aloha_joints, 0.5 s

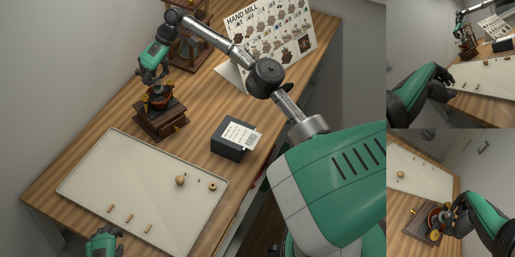R joints 122 48 -97 34 125 -92 -67, 620 -430 1049, 0 -1 -100, 53 85 0, 13, tips 17 26 107, 18 63 108, 7 44 74, -9 40 66, -21 39 60. L joints 67 48 -43 94 115 -57 -35, 564 85 968, 1 -55 -83, -41 76 -51, 16, tips 15 -32 124, 21 -62 125, 4 -62 125, -13 -63 122, -28 -65 109. Torso joints 174. Base. Camera 256 473 2004, 16 -61 -78, -97 -25 -1
[1.163, 0.836, -0.754, 1.645, 2.000, -0.996, -0.608, 0.16, 0.015, -0.032, 0.124, 0.021, -0.062, 0.125, 0.004, -0.062, 0.125, -0.013, -0.063, 0.122, -0.028, -0.065, 0.109, 2.136, 0.831, -1.689, 0.589, 2.189, -1.609, -1.165, 0.13, 0.017, 0.026, 0.107, 0.018, 0.063, 0.108, 0.007, 0.044, 0.074, -0.009, 0.040, 0.066, -0.021, 0.039, 0.060, 0.174, 0.000, 0.000, 0.000]

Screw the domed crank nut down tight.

[1.170, 0.837, -0.758, 1.646, 2.002, -0.995, -0.605, 0.16, 0.015, -0.031, 0.124, 0.021, -0.062, 0.125, 0.004, -0.063, 0.125, -0.013, -0.063, 0.122, -0.028, -0.064, 0.109, 2.250, 1.014, -1.827, 0.952, 2.117, -1.346, -0.751, 0.00, 0.017, 0.035, 0.104, 0.020, 0.055, 0.105, 0.007, 0.044, 0.069, -0.009, 0.040, 0.060, -0.020, 0.039, 0.054, 0.173, 0.000, 0.000, 0.000]
